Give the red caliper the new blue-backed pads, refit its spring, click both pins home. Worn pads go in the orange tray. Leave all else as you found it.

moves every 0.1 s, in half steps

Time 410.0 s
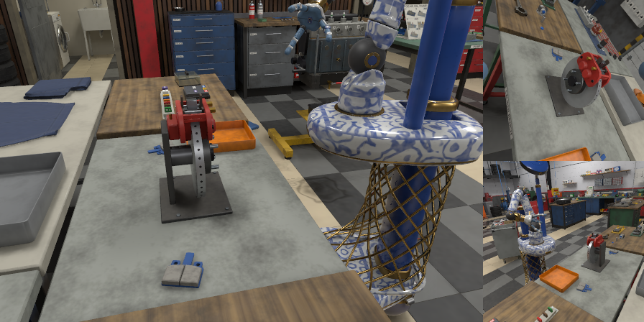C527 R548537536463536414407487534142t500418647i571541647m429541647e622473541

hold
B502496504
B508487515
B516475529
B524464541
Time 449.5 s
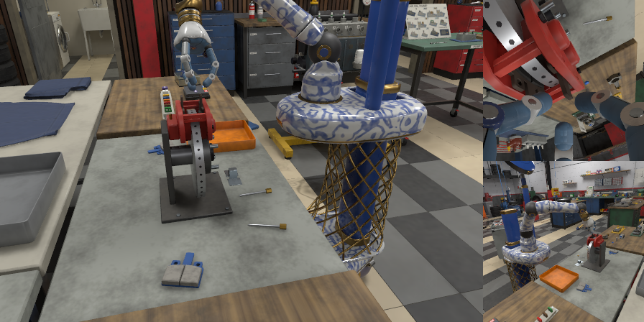C527 R475556465514580442565449444026t500479647i518510646m482511646e508499572

R500508497498500499500
hold
hold
R502506497
R503512492500498503500
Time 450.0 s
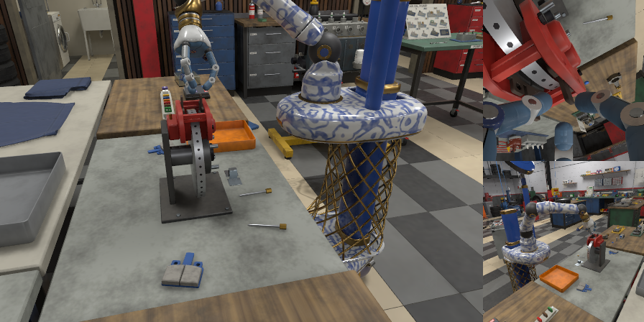C527 R475559464514580442565448445026t500479647i518510646m482511646e507500571

R506518487500496503500
R506522485499496502500
R505520486499496502500
R504516491t500503500i498499500m502499500
R503508495t500505500i496498500m504498500
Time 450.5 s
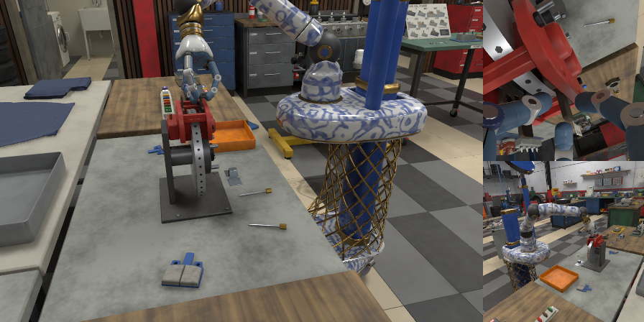C527 R477564460515580442568449447025t500480647i518510646m482511646e505502569

R501502498500502500500t500505500
Rt500505500i496498500m504497500
R500498500500502500500t500505500i496498500m504497500
R499498502501502498500t500505500i496498500m504497500
Rt500505500i496497500m504498500
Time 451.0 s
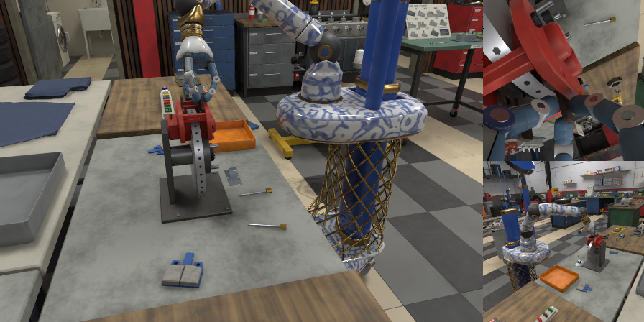C527 R477564460514580442567449446011t500488647i512507646m488507647e506502569

R500500500500502497500t500501500i496497500m504498500
Ri500499500m504498500
Rm503499500
Rt500509496i490494495m509495495
Rt500516492i481489488m517491488
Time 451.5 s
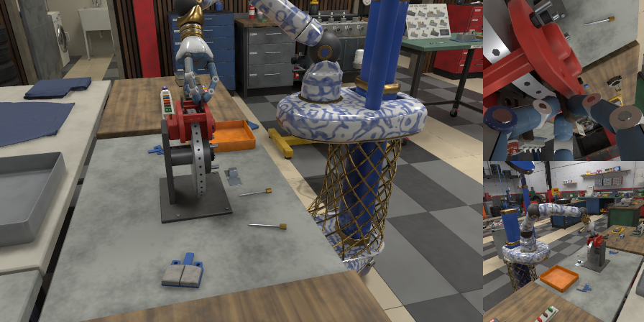C527 R477564460515580442566448445006t500489647i511506647m492504647e505502569

Rt500520488i475486482m522488482
R500496500m520490484
R502488501m519490486
R502476501
R500468500
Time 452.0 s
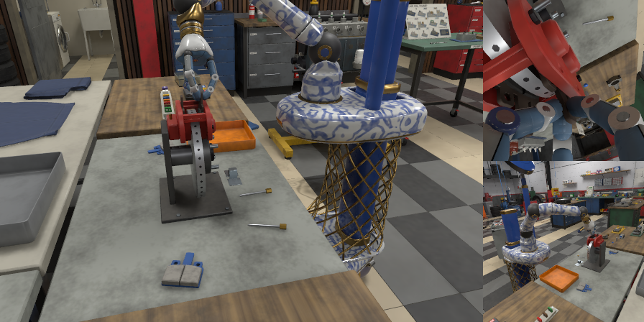C527 R477563460515580442566448445001t500492645i510506646m494502644e506501569

R500460500
R500448500
R500438500
R503436502m519491486
R505442511
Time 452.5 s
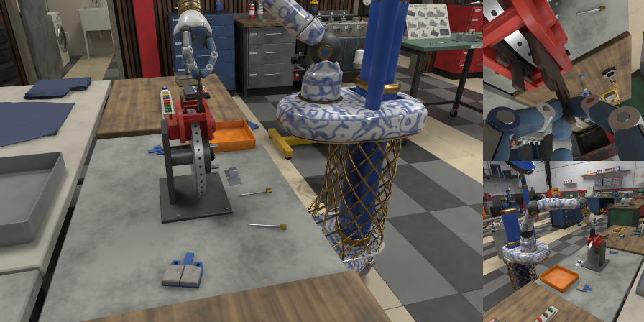C527 R477548460515580442566448445001t500493645i510506646m494502644e510497568

R512462535500502500500
R518488564t500517490
R526510592e533484585
R532528608501500498500e540488599
R532542611e543494596
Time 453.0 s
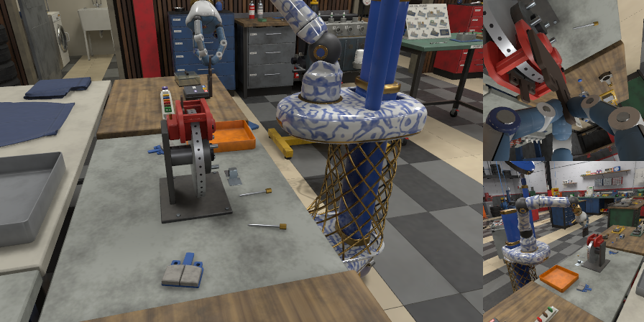C527 R482546480513580441565448444001t500493645i510506646m494502644e519491585

R531550605501500498500e543502589
R529556598e540508582
R528558596501500498500e539514576
R526558594503502500500e539518574
R526558594e539522569
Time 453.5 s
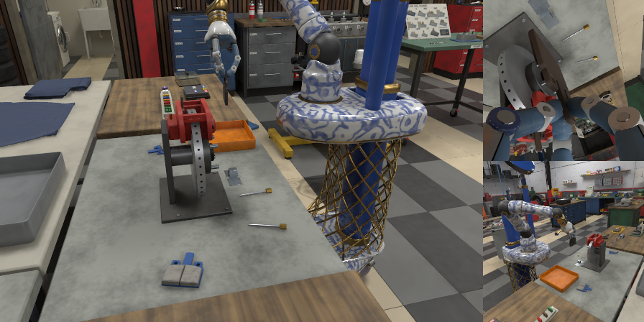C527 R490561507512580441564448443000t500493645i510506646m494502644e531494608

R526560592501500498500e543524564
R526562592
R526560592
R527558590503500500500
R527560590503502500500
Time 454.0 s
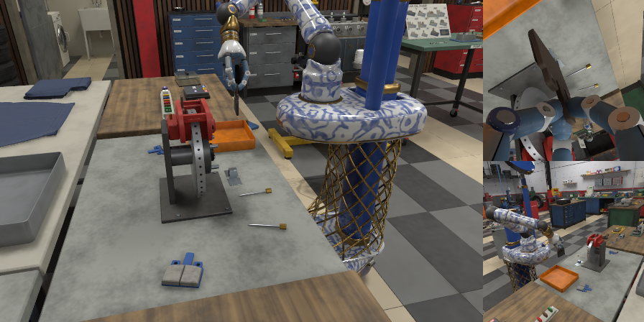C527 R498578532512580441564448443000t500493645i510506646m494502644e544502625

R525562586
R519564567
R512564545
R506552523
R501534508
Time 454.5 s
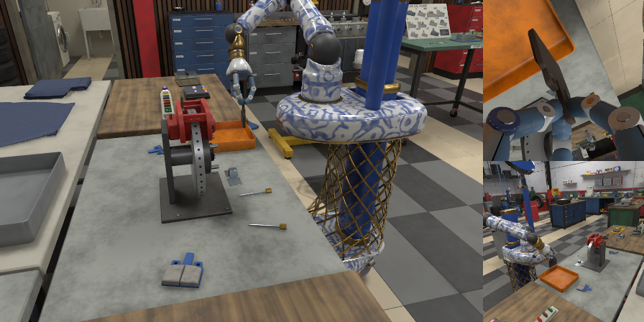C527 R502595548512579440563448443000t500493645i510506646m494502644e551511634

R500516500
R500504500
hold
hold
R496512495502500497500
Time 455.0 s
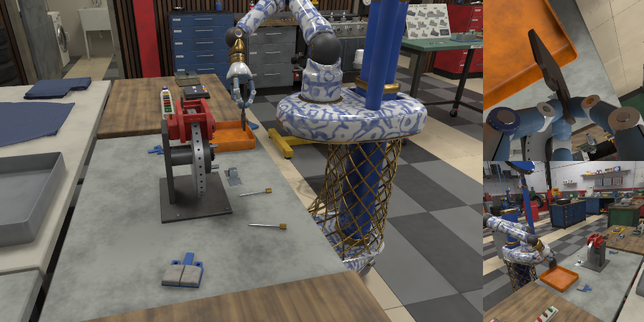C527 R502597548512580441563448442000t500493645i510506646m494502644e550511634

R492528490502500494500
R488540486501500491500
R486546485502500490500
R485544487504500488500
R484536488503500485500
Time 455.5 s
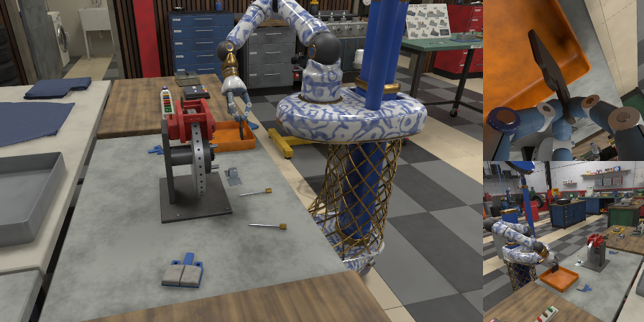C527 R499609544521579443557443441000t500493645i510506646m494502644e536517632

R482526490504500481500
R480518493505500479500
R485510497504500483500
R492508497504500491500
R497508498
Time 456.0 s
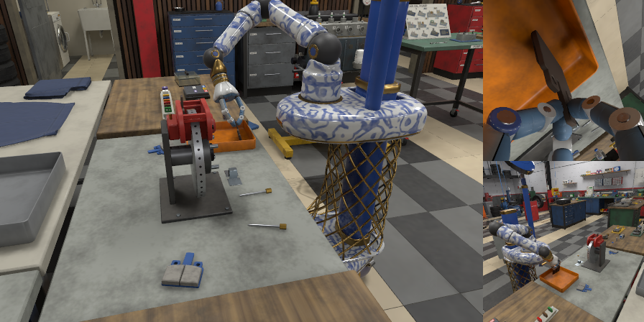C527 R495612543533577446549437440000t500493645i509507646m494502644e525522627

R500506497501500498500
Ri478484484
hold
Rt500514491i480485485m517491487
R497508498503500495500t500512493i483487488m515493490
R487512494508498486500t500510494i485488490m513494492
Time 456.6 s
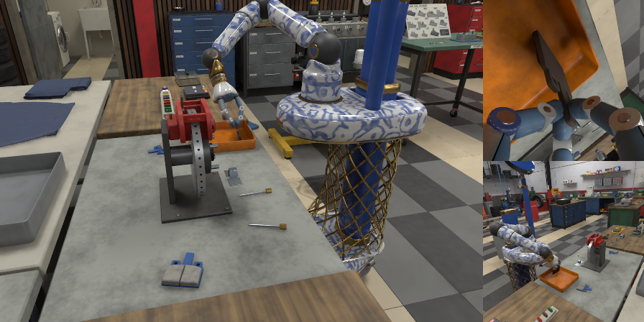C527 R495613543534577447548437439000t500493645i509507646m494502644e523522626

R475518490514496476500t500509495i487489491m511495493
R469524488521496471500t500508495i488489492m510496494
R472522488520494475500t500508496i489490493
R477518491518492481500i490490494m510498495
R479518492520492485500m510499495
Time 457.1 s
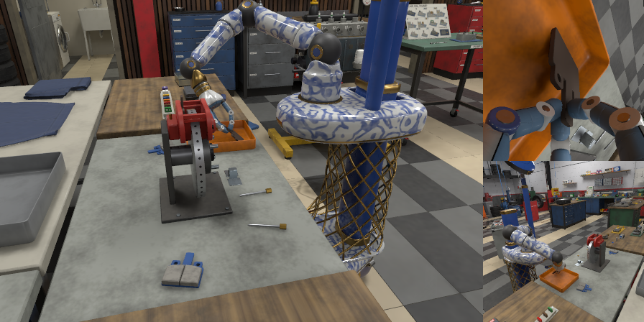C527 R488618541555574461536437431002t500492646i509507646m493501644e507529612

R477522491522490486500t500508496i491490494
R479522492520488489500
R483522493519490491500m510500495
R485526494519490494500i491489494m511500495
R483530493518488495500i491488494m511501495
